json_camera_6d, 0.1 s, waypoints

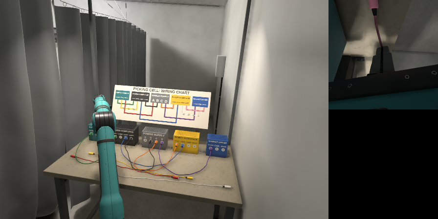R -425 132 1695, 31 88 35, -19 -31 93, 2. Base. Camera 721, 3 -95 -31
{"arm": {"position": [-0.425, 0.132, 1.695], "rotation": [-0.932, 0.356, -0.069, -0.186, -0.307, 0.934], "gripper": 0.002}, "base": [0.000, 0.000, 0.000]}

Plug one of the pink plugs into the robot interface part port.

{"arm": {"position": [-0.438, 0.102, 1.685], "rotation": [-0.845, 0.443, -0.298, -0.450, -0.292, 0.844], "gripper": 0.000}, "base": [0.000, 0.000, 0.000]}
